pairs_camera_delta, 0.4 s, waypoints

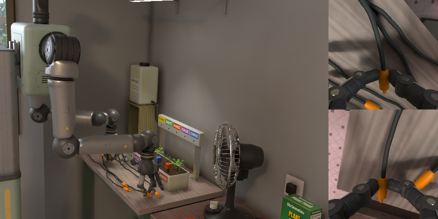R -75 355 1634, -2 99 13, 57 -9 82, 7, tips 0 -14 144, 23 88 140, 0 11 144, -23 84 143. L -287 257 2009, -8 95 30, -93 -18 31, 7, tips 0 14 143, 23 -81 144, 0 -11 144, -23 -83 143. Base. Camera 751, 5 -97 -22

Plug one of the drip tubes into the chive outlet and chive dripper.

R: position x=-1 y=-60 z=+0 rotation rx=-3.1 ry=-5.2 rz=-9.5 grip=-7 thumb thumb_x=+0 thumb_y=+28 thumb_z=-16 index index_x=+0 index_y=-6 index_z=+3 middle middle_x=+0 middle_y=-38 middle_z=-26 ring ring_x=+0 ring_y=+4 ring_z=-3 | L: position x=+18 y=-39 z=-26 rotation rx=+0.7 ry=-12.4 rz=-8.5 grip=-7 thumb thumb_x=+0 thumb_y=-28 thumb_z=-16 index index_x=+0 index_y=+3 index_z=+1 middle middle_x=+0 middle_y=+38 middle_z=-26 ring ring_x=+0 ring_y=+2 ring_z=+0 | base forward=+0 left=+0 turn_left=+0.0
